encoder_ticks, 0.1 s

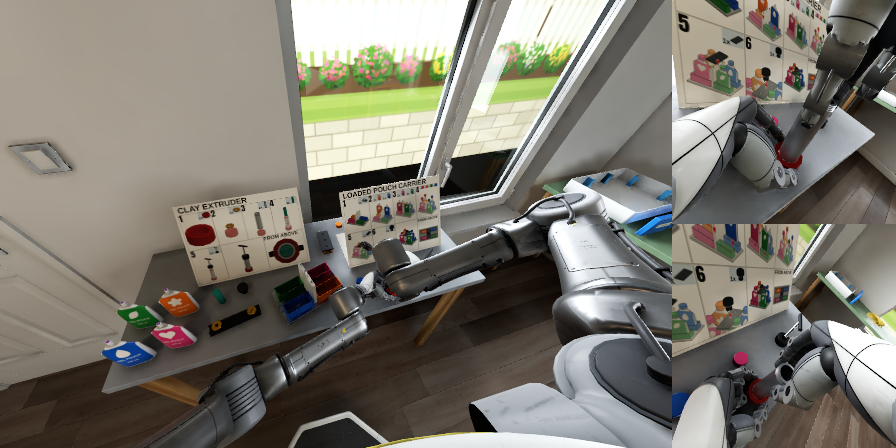R joints 57 61 -97 128 37 -98 157, 497 -316 103, 1 1 -100, 40 -92 -1, 24, tips 15 30 134, 26 70 135, 7 71 135, -11 47 60. L joints 27 -6 -66 63 4 -16 88, 501 -312 17, -21 -80 -57, -97 25 0, 26, tips 14 -20 134, 16 -75 136, 7 -48 68, -11 -47 60. Torso joints 840. Camera 136 -21 743, 70 -16 -69, -22 -98 0
2692,2744,946,3501,2470,929,3831,24,15,30,134,26,70,135,7,71,135,-11,47,60,2360,1984,1296,2767,2090,1862,3053,26,14,-20,134,16,-75,136,7,-48,68,-11,-47,60,840

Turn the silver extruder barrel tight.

2695,2741,946,3500,2474,922,3831,25,15,30,134,26,71,135,7,72,135,-11,47,60,2358,1984,1298,2767,2089,1862,3052,11,18,-39,130,19,-55,130,7,-48,67,-11,-47,60,840
